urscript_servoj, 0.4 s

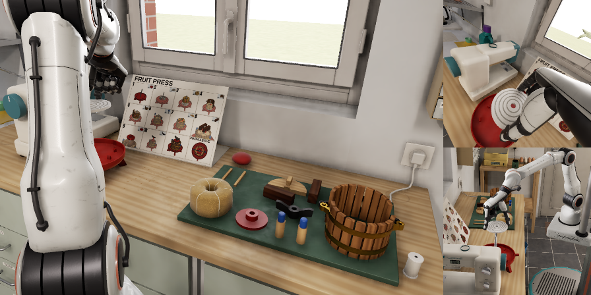R joints -57 16 90 1 40 1, 384 618 256, -21 22 -95, 71 70 0, 84, tips 21 -7 177, 21 132 181, 9 64 89, -15 61 80, -31 60 72. Torso joints 529. Base. Camera -46 -375 582, 65 63 -42, 71 -71 3
servoj([-0.9895, 0.2743, 1.5637, 0.0105, 0.7049, 0.0165])
rq_move(98)
set_thumb([0.021, -0.007, 0.177])
set_index([0.021, 0.132, 0.181])
set_middle([0.009, 0.064, 0.089])
set_ring([-0.015, 0.061, 0.080])
set_little([-0.031, 0.060, 0.072])
set_torso([0.529])
set_base([0.000, 0.000, 0.0000])

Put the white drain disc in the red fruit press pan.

servoj([-1.0214, 0.3273, 1.4847, 0.0011, 0.7186, 0.0348])
rq_move(126)
set_thumb([0.022, 0.021, 0.179])
set_index([0.022, 0.115, 0.183])
set_ring([-0.015, 0.061, 0.079])
set_little([-0.030, 0.059, 0.072])
set_base([0.000, 0.000, 0.0001])
